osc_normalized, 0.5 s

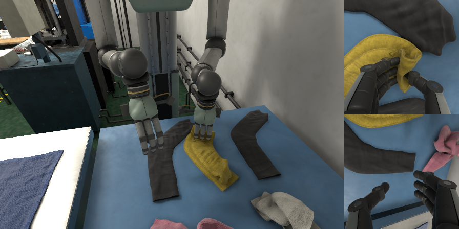R 525 -127 982, 37 6 -93, 92 14 37, 50, tips 0 -35 145, 23 32 146, 0 33 147, -23 33 146. L 424 86 878, -6 3 -100, -91 40 7, 7, tips 0 11 143, 23 -11 145, 0 -14 146, -23 -11 145. Base. Camera 898 -130 1378, -77 15 -62, 21 98 -2

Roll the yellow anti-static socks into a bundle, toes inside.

[0.000, 0.000, 0.000, 0.000, 0.000, 0.000, 0.21, 0.000, 0.000, 0.000, 0.000, 0.000, 0.000, 0.000, 0.000, 0.000, 0.000, 0.000, 0.000, 0.046, -0.038, -0.006, 0.188, 0.388, 0.149, 1.00, 0.000, 0.008, 0.004, 0.000, 0.000, 0.006, 0.000, 0.000, 0.000, 0.000, 0.000, 0.000, 0.000, 0.000, 0.000]
